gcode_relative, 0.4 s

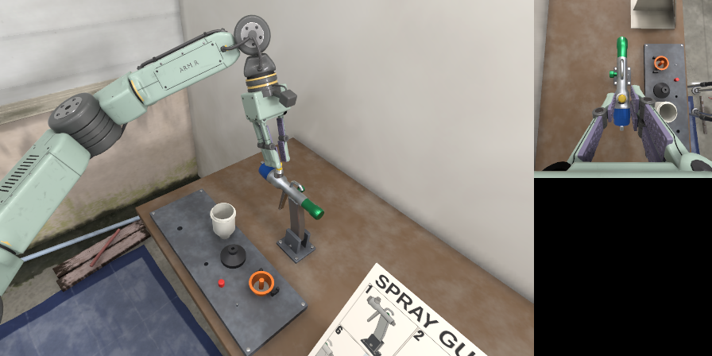R 816 36 1053, 3 -42 -91, -100 -8 0, 23. Base. Camera 479 -380 1466, 45 60 -67, 83 -56 5

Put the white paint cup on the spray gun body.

G91 G1 X-60.1 Y32.1 Z11.8 A-10.3 B-0.8 C0.1 S67.9
